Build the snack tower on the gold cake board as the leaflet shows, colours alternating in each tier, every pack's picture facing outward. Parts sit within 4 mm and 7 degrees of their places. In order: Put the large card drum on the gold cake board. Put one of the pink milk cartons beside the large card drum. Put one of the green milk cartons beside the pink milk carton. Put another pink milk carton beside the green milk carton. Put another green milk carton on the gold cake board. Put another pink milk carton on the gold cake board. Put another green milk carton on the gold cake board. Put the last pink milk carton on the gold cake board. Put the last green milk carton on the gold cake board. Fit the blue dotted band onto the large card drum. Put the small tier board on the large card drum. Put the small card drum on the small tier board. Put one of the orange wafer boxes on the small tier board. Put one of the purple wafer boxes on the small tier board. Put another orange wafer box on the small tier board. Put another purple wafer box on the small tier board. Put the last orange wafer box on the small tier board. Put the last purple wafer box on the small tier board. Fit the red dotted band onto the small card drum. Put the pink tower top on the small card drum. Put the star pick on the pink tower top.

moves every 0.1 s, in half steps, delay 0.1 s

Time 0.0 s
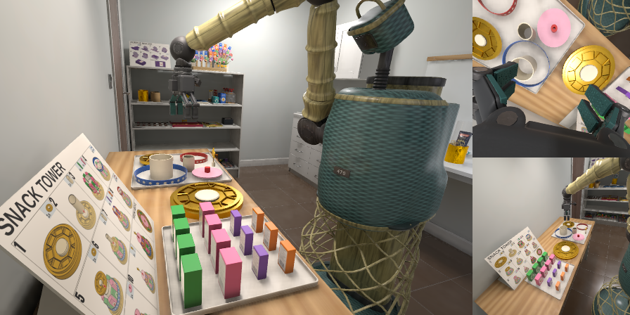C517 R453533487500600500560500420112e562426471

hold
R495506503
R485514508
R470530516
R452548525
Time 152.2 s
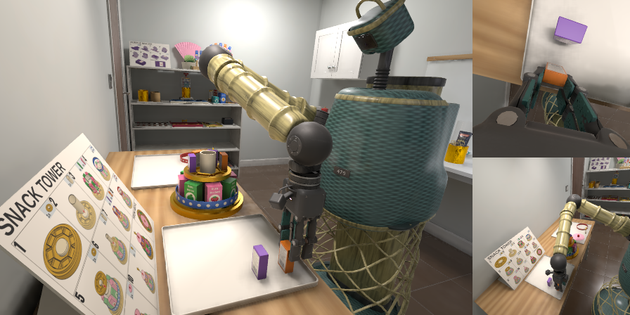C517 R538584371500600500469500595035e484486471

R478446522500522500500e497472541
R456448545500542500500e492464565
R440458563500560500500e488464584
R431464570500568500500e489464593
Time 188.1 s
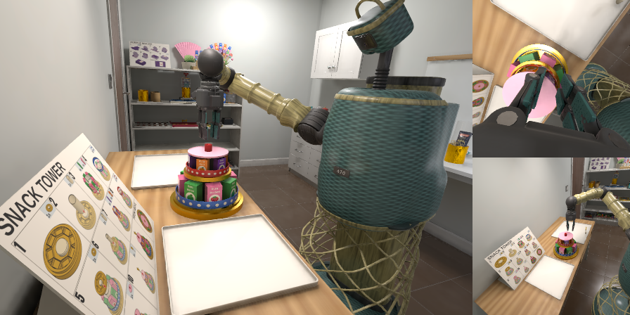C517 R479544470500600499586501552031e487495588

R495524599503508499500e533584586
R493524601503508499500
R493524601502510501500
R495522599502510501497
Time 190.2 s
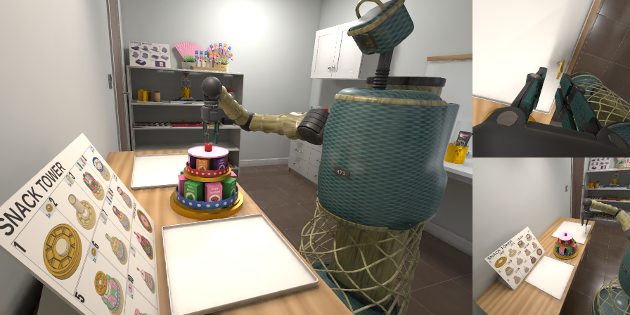C517 R475564535500600500594500533028e522557633

R523516505
R518530504
R510548501
R504558501
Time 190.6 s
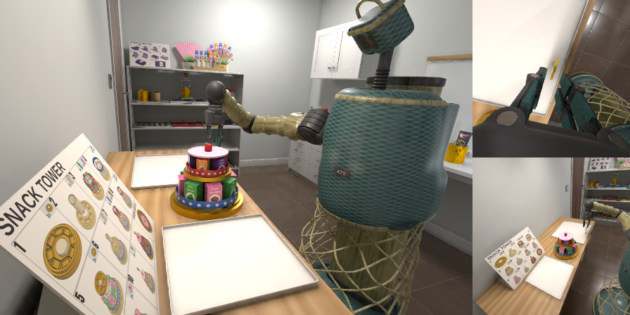C517 R479570536499600500595501532028e526560635

R500548500
R501530498
R503514499
R503506499
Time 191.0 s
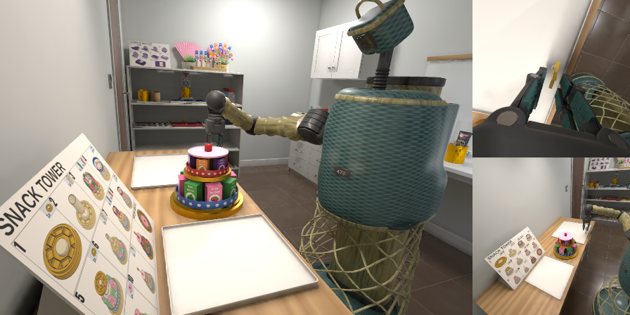C517 R479579536500600500595500532028e530563637

R500502500
hold
hold
R501498498500500500479
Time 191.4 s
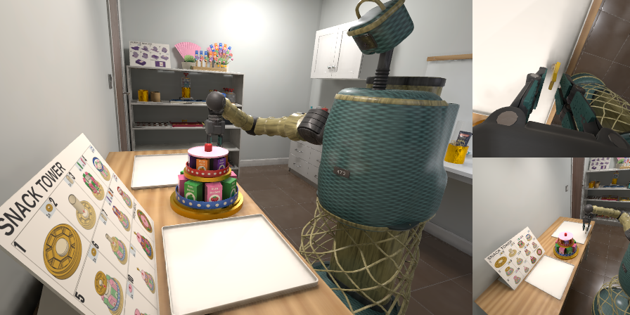C517 R479579536500600500595500532028e530564637

hold
hold
hold
hold
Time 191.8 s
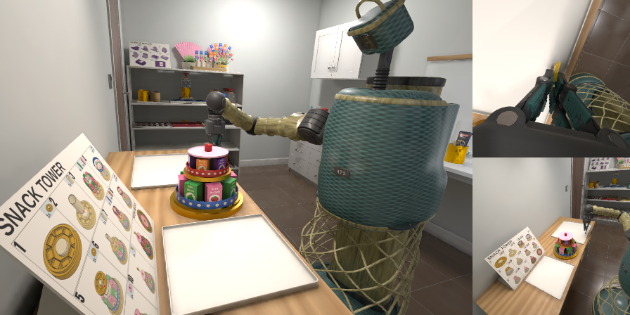C517 R479579536500600500595500532006e530563637

hold
R500488500
R500476500
R501464498
R501456496
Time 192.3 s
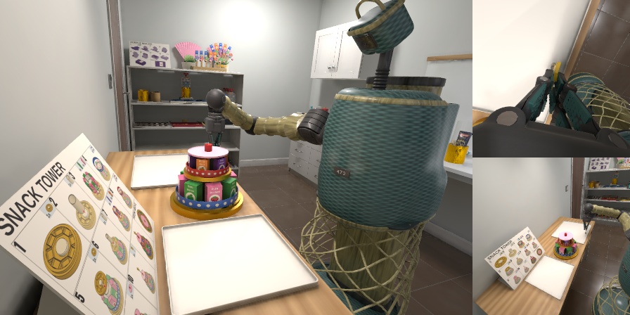C517 R479576536500600500595500532006e530563637

R501454484
R501454465
R501454437
R501452418
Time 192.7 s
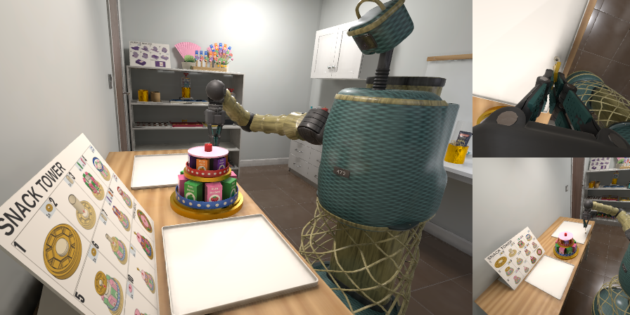C517 R479566531500600500595501532006e523558634

R502452408
R503450406
R503450406
R501450406
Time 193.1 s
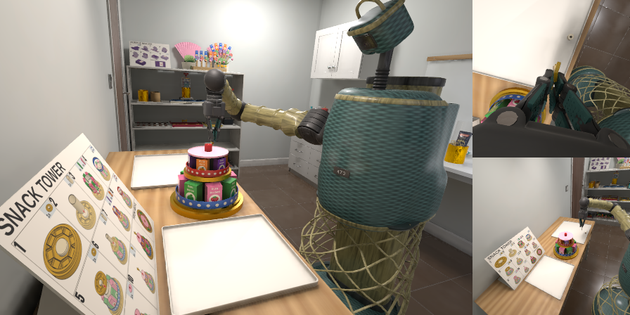C517 R479555512500600501595500532006e507540623

R501450404
R501450406500500500500
R503450406
R501450406
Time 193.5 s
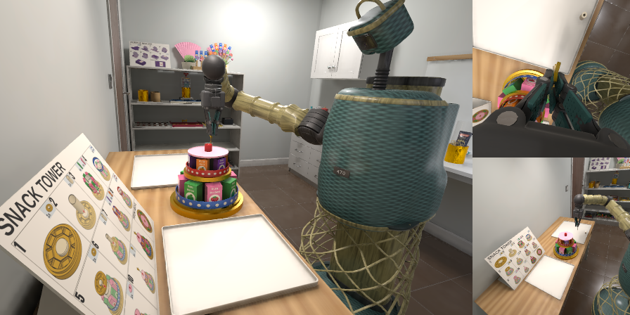C517 R480544491500600501595500532006e493521608

R500450408
R503450406
R503450406e469436414
R501450406e471442413
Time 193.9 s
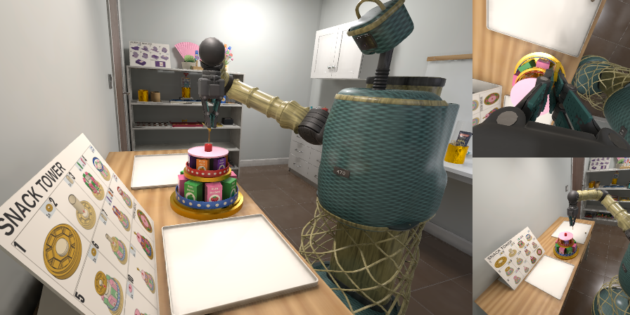C517 R480534471500600501595500532006e485503590

R500450408e478442413
R503454413e485446417
R502466427
R501484446
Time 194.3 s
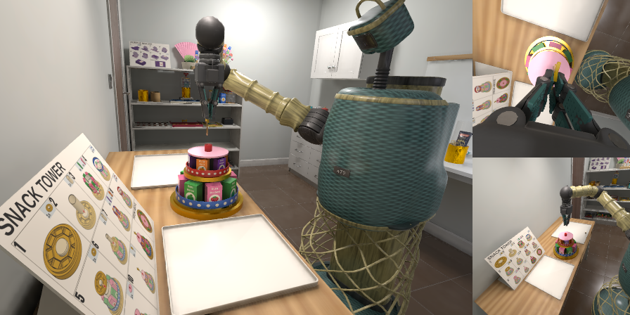C517 R480523451500600501595500532006e480491571

R499502470
R500514487
R501514498
R502508501500498500500
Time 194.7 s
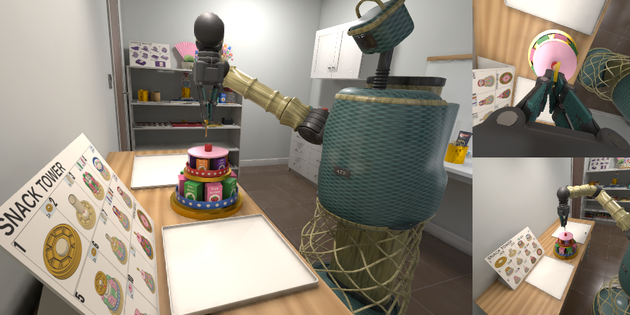C517 R480524445500600501595500532006e479487563

R503504499
hold
R500500500
hold
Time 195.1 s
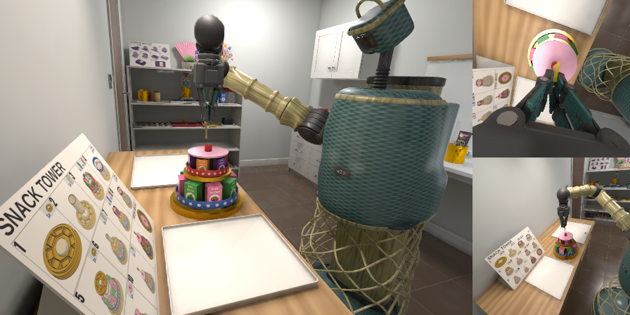C517 R480525445500600501594500533006e478488563

R502500501
R509510499498502499500
R516522497
R511534497e493516502
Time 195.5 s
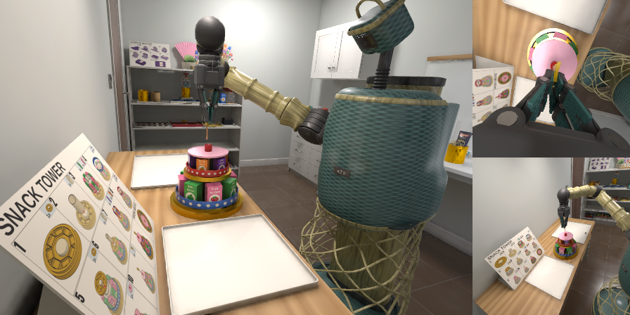C517 R481527445500600500595500532006e478488564

R503538499501500498500
R496534499502500494500
R497524497502500492500
R499514497502500494500
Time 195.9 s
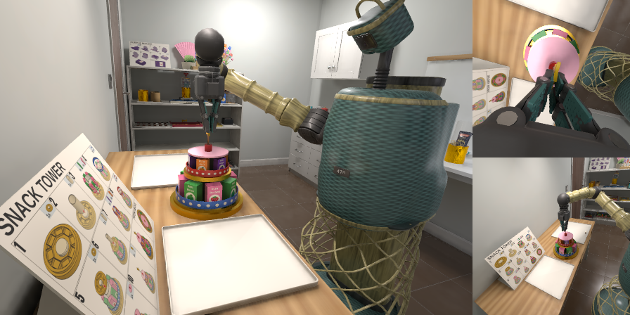C517 R481534445503600501595497532006e477491564

R501506498501500496500
hold
hold
R500502500500500500518
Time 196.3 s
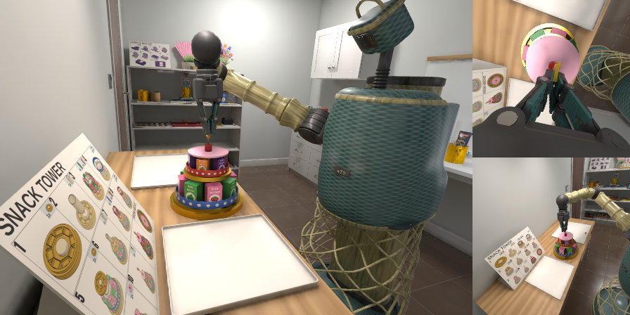C517 R481535445505600502594495532006e476492563

hold
hold
hold
R501496498
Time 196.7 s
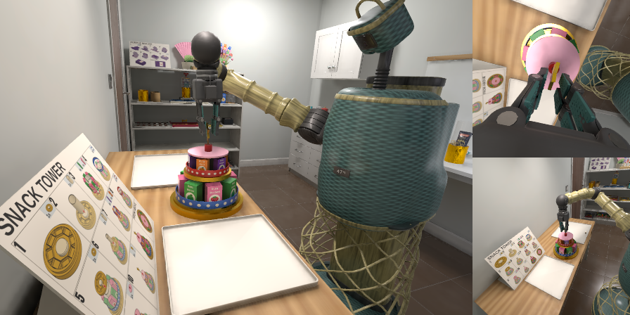C517 R481536445505600502594495532024e476492563

R501486498
R500474500500500500507
R502458501499500502500
R499448504498500506515e508486502
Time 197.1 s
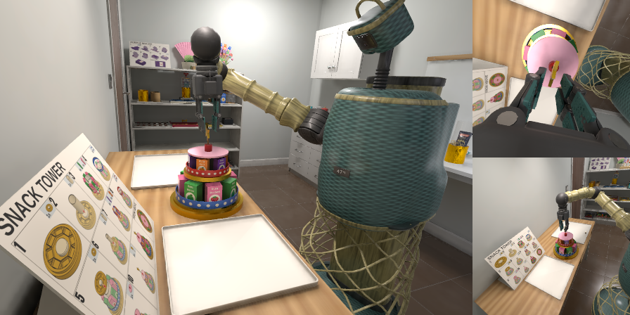C517 R481532445505600501595495532031e477491563

R488448524498500508500e510494520
R476454547498500508511e514506542
R464470572e516520560
R457484587499500502508e519534573
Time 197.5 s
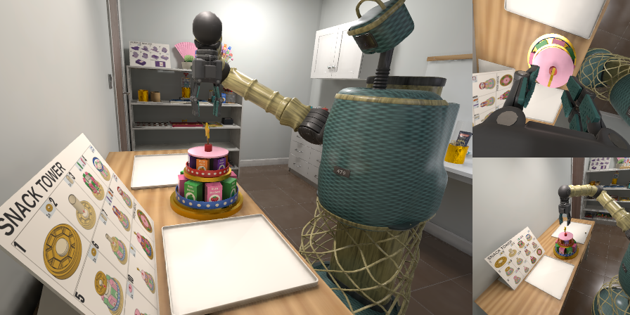C517 R478521452500600500595500532053e479489568

R453490594e520540576
R454492597502500501506e520542569
R457492589e520538561
R461492576e519534552
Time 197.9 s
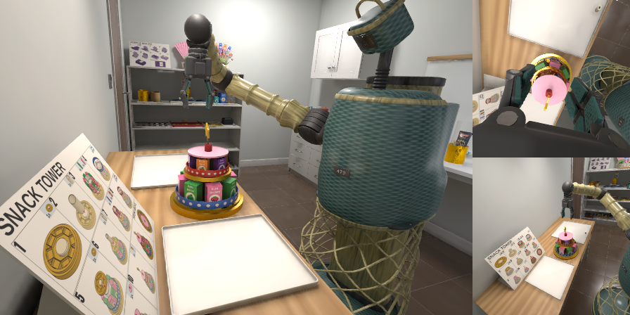C517 R468519472500600499595500532068e483498584

R474494555
R485496535
R493498515e508496509
R499498502502500501503
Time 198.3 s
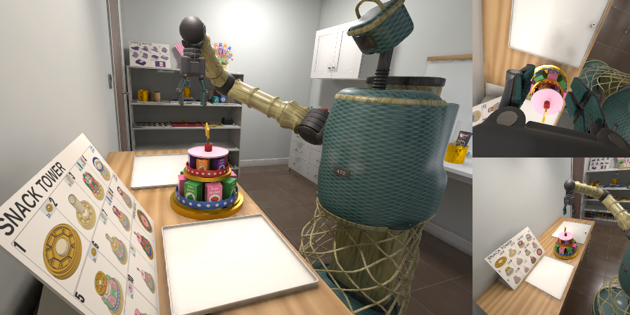C517 R462518483500600499595500532068e487503593

hold
hold
hold
hold
